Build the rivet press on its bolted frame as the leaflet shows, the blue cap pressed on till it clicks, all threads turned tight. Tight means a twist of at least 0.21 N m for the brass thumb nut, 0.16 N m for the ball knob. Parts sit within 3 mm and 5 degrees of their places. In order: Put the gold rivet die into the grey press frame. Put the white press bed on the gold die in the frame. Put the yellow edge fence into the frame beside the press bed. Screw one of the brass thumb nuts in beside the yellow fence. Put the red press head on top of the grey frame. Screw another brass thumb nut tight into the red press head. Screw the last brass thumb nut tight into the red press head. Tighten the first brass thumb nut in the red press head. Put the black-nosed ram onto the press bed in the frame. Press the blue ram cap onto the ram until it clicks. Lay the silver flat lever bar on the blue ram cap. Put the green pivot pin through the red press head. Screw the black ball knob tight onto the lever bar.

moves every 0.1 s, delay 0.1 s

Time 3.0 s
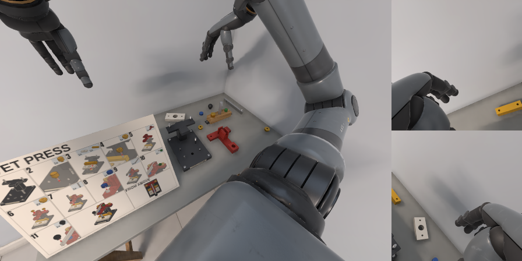C547 R519543371500600500430500572096t517487622i529606624m506607625r482607621e591556319 L428536328499600500570500429096t517513622i529394623m506393625r482393621e407506232 E456547

hold
R500498500 L500498500
R500494500e500494500 L500494500e500494500
R500489499e500489500 L500489500e500488500
R500484499e500484500 L500484499e499483500
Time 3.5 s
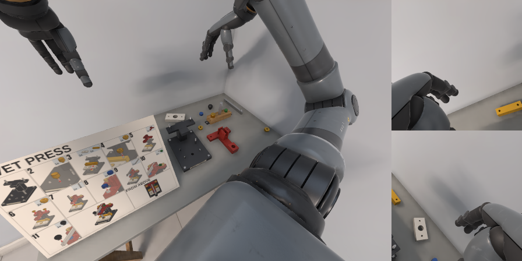C547 R519543371500600500430500572096t517487622i529606624m506607625r482607621e591557319 L428536328500600500570500429096t517513622i529394623m506393625r482393621e407507232 E456547

R500479499e500479500 L500479499e500480500
R500475500e499476501 L500474499e501478500
R500474500e499476501 L500474500e502478500
R500477500e499478501 L500477500e501479500
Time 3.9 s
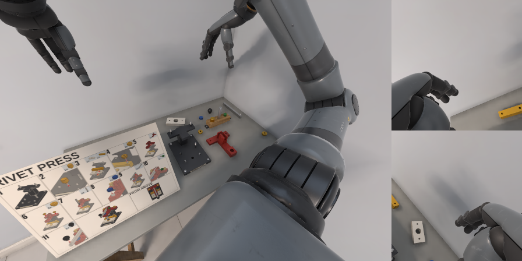C547 R519542371500600500430500572096t517487622i529606624m506607625r482607621e591557319 L428535328500600500570500429096t517513622i529394623m506393625r482393621e407507232 E456547

R500479500e500480500 L500480500e500480500
R500481500e500481499 L500482500e499480500
R500479500e500479500 L500479500e500479500
R500480500e500479500 L500479499e500479500
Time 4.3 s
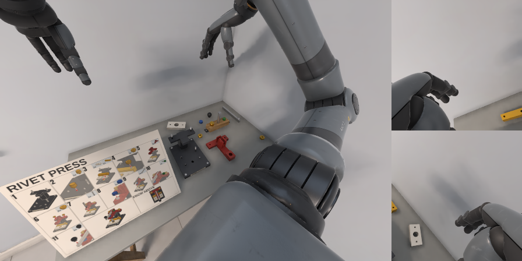C547 R519542371500600500430500572096t517487622i529606624m506607625r482607621e591556319 L428535328499600500570500429096t517513622i529394623m506393625r482393621e407507232 E456547

R500479499e500479500 L500479499e500479500
R500479499e500479500 L500479500e500479500
R500478500e500479500 L500479500e500479500
R500479500e500479500 L500479500e500479500
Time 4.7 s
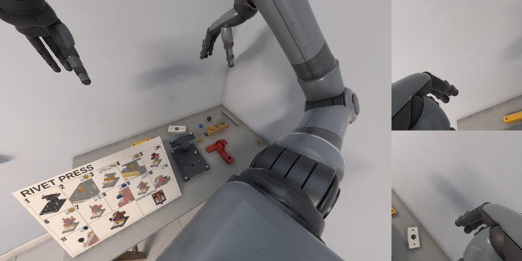C547 R519542371500600500430500572096t517487622i529606624m506607625r482607621e591556319 L428535328499600500570500429096t517513622i529394623m506393625r482393621e407507232 E456547

R500480500e500480500 L500480500e500479500
R500481500e500480500 L500480500e499480500
R500479500e500479500 L500479499e500479500
R500479500e500479500 L500479499e500479499
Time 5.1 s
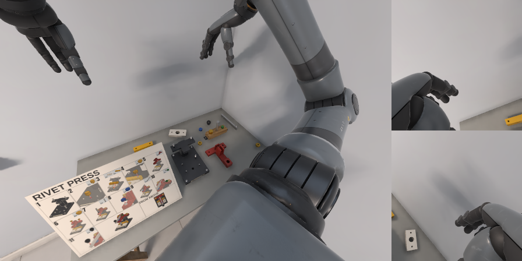C547 R519542371500600500430500572096t517487622i529606624m506607625r482607621e591556319 L428535328500600500570500429096t517513622i529394623m506393625r482393621e407507232 E456547

R500479499e500480500 L500480500e500480500
R500480499e500480500 L500481500e500480500
R500483500e501482499 L500483500e499481500
R500489500e501487498 L500488500e498484500
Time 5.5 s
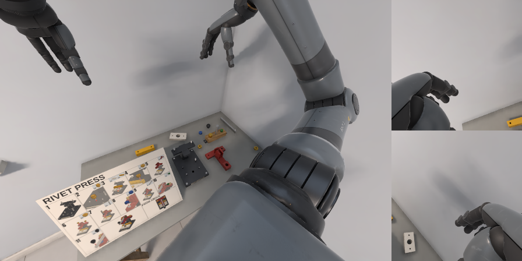C547 R519542371500600500430500572096t517487622i529606624m506607625r482607621e591555319 L428535328499600500570500429096t517513622i529394623m506393625r482393621e407506232 E456547

R500495500e502493498 L500494500
Re501498499
hold
hold
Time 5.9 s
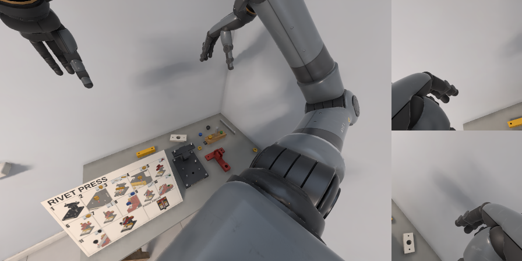C547 R519544371500600500430500572096t517487622i529606624m506607625r482607621e591556319 L428537328499600500570500429096t517513622i529394623m506393625r482393621e407506232 E456547

hold
hold
R500497499 L500498499
R500493500e499494501 L500493499e500494500
R500487500e500488500 L499487500e500487500
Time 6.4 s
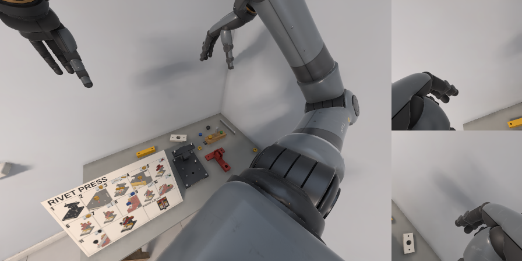C547 R519543371500600500430500572096t517487622i529606624m506607625r482607621e591556319 L428536328499600500570500429096t517513622i529394623m506393625r482393621e407506232 E456547

R500482500e500482500 L500482500e500481500
R500477499e500478500 L500478499e500479500
R500473499e499475501 L500473499e501477500
R500475499e499477501 L500475499e501478500
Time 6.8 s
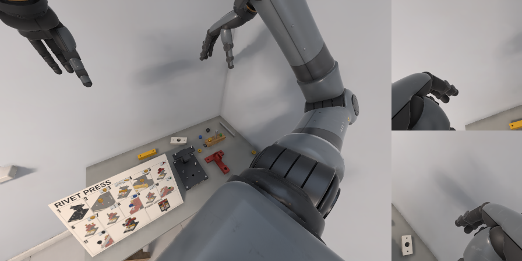C547 R519542371500600500430500572096t517487622i529606624m506607625r482607621e591557319 L428536328499600500570500429096t517513622i529394623m506393625r482393621e407507232 E456547

R500479500e500479500 L500479500e501479500
R500480500e500480500 L500480500e500480500
R500479500e500479500 L500479500e500479500
R500479500e500479500 L500479500e500479500
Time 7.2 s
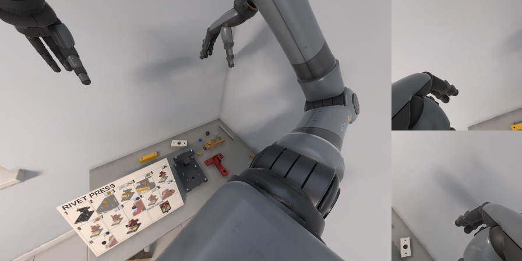C547 R519542370500600500430500572096t517487622i529606624m506607625r482607621e591555319 L428535328499600500570500429096t517513622i529394623m506393625r482393621e407505232 E456547

R500479500e500479500 L500479500e500479500
R500479500e500479500 L500479499e500479500
R500479500e500480500 L500479499e500480500
R500481500e500481500 L500481500e500481500
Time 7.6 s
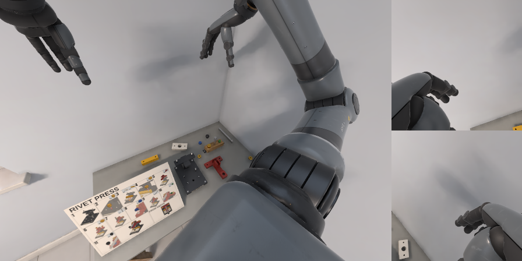C547 R519542371500600500430500572096t517487622i529606623m506607625r482607621e591556319 L428535328499600500570500429096t517513622i529394623m506393625r482393621e407506232 E456547

R500481499e500481500 L500481500e500481500
R500482499e500482500 L500482500e499481500
R500480500e500480500 L500480500e500480500
R500480500e500480500 L500480500e500480500
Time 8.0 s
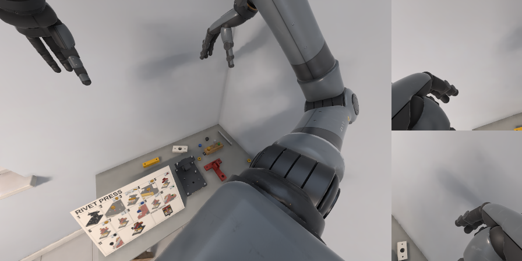C547 R519542371500600500430500572096t517487622i529606624m506607625r482607621e591556319 L428535328500600500570500429096t517513622i529394623m506393625r482393621e407507232 E456547

R500482500e501481499 L500482499e499480500
R500487499e501485498 L500487499e498482499
R500492499e501491499 L500492500e499489500
L500497500
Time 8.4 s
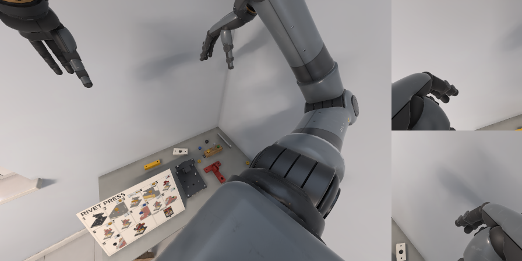C547 R519544371500600500430500572096t517487622i529606623m506607625r482607621e591557319 L428537328499600500570500429096t517513622i529394623m506393625r482393621e407507232 E456547

hold
hold
hold
hold
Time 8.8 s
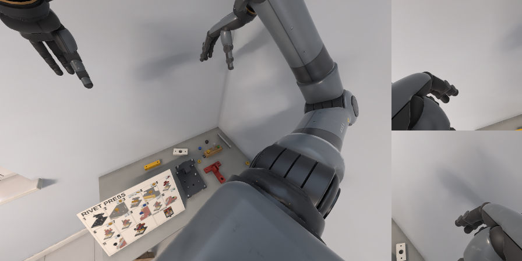C547 R519544370500600500430500572096t517487622i529606624m506607625r482607621e591556319 L428537328499600500570500429096t517513622i529394623m506393625r482393621e407506232 E456547

L500500500
R500500500 L503502501501500497500
R500500500 L508506504503500493500
L514509507505500488500
L520512509506500483500
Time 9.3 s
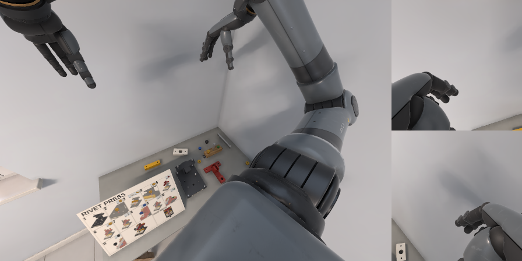C547 R519544371500600500430500572096t517487622i529606624m506607625r482607621e591557319 L430538329504600502570498429096t517513622i529394623m506393625r482393621e406507232 E456547

L526513510508499477500e490515500
L532512510509497471500e487519499
L537507509509495466500e485524500
L539501509508494459500e484529500
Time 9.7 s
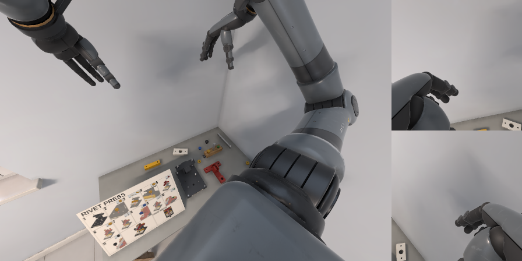C547 R519543371500600500430500572096t517487622i529606623m506607625r482607621e591556319 L443543334536592513568483429096t517513622i529394623m506393625r482393621e401514232 E456547

L538493508507491453500e483533497
L533483506505488447500e482538495
L525474504502486441500e482541492
L511465502498484436500e484542490
